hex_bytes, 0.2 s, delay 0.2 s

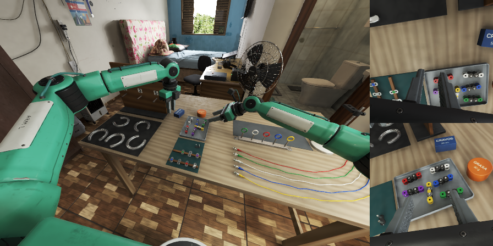R 155 401 551, -69 61 39, 49 -1 87, 60. L -74 359 561, -3 100 2, 58 1 81, 24. Camera 518, 0 63 78, 100 0 0

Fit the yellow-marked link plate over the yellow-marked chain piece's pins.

done
